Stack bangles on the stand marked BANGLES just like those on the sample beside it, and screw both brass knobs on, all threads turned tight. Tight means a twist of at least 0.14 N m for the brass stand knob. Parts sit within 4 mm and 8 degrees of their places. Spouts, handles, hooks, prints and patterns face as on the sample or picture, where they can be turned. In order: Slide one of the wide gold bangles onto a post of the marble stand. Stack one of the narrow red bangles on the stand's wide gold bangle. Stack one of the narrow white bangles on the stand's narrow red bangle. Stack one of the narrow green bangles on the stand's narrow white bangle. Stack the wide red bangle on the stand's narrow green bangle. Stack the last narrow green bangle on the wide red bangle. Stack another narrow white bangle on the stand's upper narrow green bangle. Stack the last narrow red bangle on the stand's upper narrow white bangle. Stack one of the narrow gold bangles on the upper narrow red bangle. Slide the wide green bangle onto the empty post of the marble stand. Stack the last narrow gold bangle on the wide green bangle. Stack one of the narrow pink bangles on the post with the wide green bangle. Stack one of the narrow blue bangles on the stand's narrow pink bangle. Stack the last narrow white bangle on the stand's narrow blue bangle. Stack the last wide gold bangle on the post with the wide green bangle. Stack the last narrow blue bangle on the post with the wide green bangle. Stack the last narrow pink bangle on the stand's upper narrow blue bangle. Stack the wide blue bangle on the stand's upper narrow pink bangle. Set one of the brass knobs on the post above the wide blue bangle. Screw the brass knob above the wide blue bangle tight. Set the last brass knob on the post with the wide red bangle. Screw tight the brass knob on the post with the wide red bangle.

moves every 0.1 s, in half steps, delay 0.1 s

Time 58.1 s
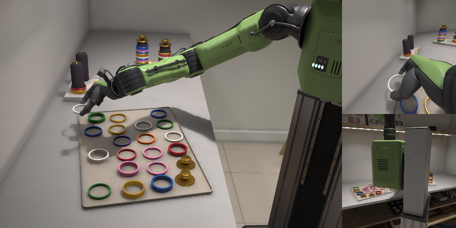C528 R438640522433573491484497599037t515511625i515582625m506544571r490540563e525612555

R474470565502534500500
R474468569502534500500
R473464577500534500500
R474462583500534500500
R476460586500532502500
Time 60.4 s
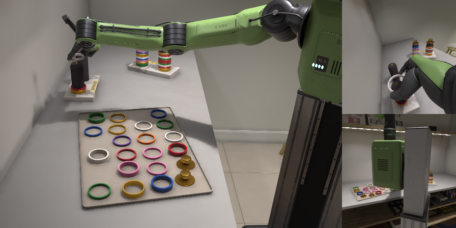C528 R421620584441574532548500588037t515511625i515582625m506544571r490540563e510591550

R497526512500498500500
R500526504
R500522502
R500522500500498502500e504512498
R500524498502498504500
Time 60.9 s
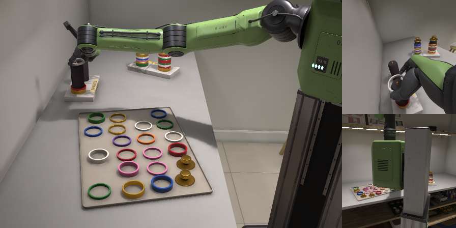C528 R420627587440574531547500588037t515511625i515582625m506544571r490540563e511593550

R502534500503498506500
R504548498503496504500
R500550500502494502500
R500552500500492502500
R500552500500490500500
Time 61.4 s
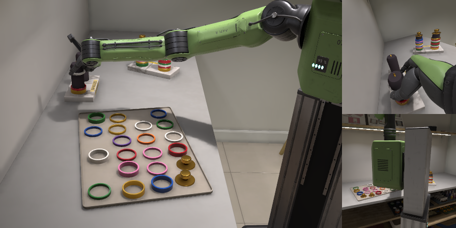C528 R420637587437571531543500590037t515511625i515582625m506544571r490540563e513597550

R502550500500490500500
R502540502500490500500
R500528500500492500500
R500512500
hold
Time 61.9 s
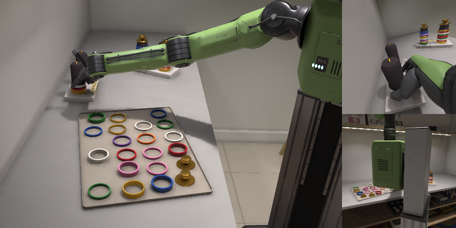C528 R420649587434571525535500594037t515511625i515582625m506544571r490540563e515602550

hold
hold
hold
Rt500501500i500499500
Rt499500500i500499500
Rt500498500i500502500
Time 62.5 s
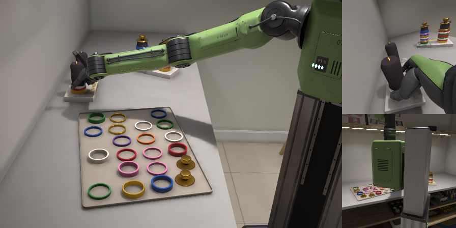C528 R420650587434571525535500594037t515511625i515583625m506544571r490540563e515602550

Rt500497500i500503500
Rt500496500i500505500
Rm500500501r500500501
Rm500500502r500500502
Rt500498500m500500502r500500502
Rm500500502r500500502
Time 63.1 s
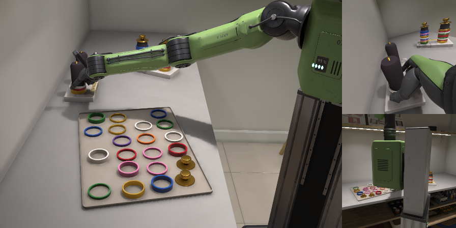C528 R420649587434571525535500594044t515506625i515588625m506543573r490540565e515602550

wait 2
R507494495500506500500i500498500
R515486492500512500500t500501500i500497500m500500499r500500499
R521480490500518500500t500499500i500498500m500500501r500500501
R524476489500522500500t500501500i500498500m500500499r500500499
R526472485500522500500i500502500m500500501r500500501
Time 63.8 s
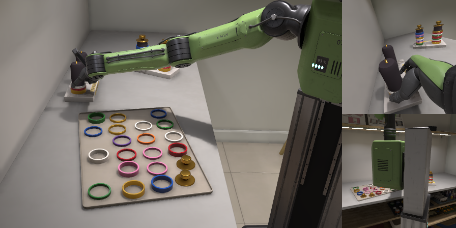C528 R423647586436571530543500590044t515505625i515585625m506543574r490540566e515601550

R526472483500522500500
R522468464498514496500
R515466443497504490500
R501470424495488489500
R488474412495476493500
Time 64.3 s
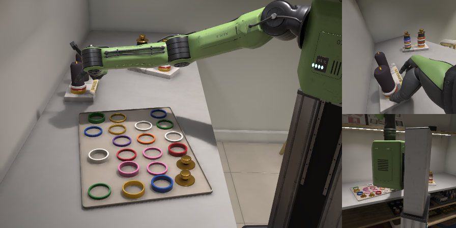C528 R429639578444573538556499583044t515506625i515587625m506543575r490540566e514601549

R482478415497470496500
R482484427496470498500
R484488446498476500500
R490492465498484502500
R494496481500492500500
